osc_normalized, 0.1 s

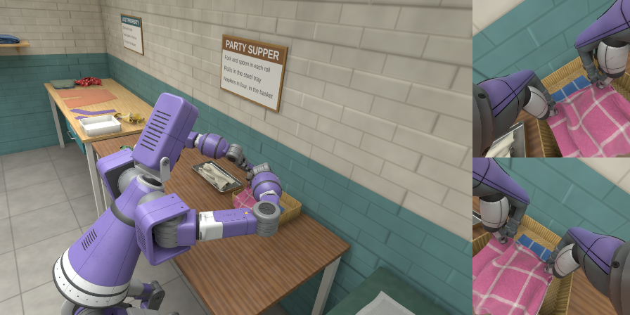R 654 -60 129, 0 11 -99, 100 9 1, 0, tips 15 34 125, 18 49 125, 5 49 124, -13 46 122. L 655 49 129, 0 -11 -99, -100 6 0, 0, tips 14 -35 125, 18 -49 125, 4 -47 125, -13 -47 121. Base. Camera -221 -848 937, 57 68 -46, 79 -61 7

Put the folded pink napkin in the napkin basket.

[0.046, -0.004, -0.042, 0.000, 0.000, 0.000, 1.00, 0.000, 0.000, 0.000, 0.000, 0.000, 0.000, 0.000, 0.000, 0.000, 0.000, 0.000, 0.000, 0.045, 0.000, -0.044, 0.001, 0.004, 0.006, 1.00, 0.000, 0.000, 0.000, 0.000, 0.000, 0.000, 0.000, 0.000, 0.000, 0.000, 0.000, 0.000, 0.000, 0.000, 0.000]
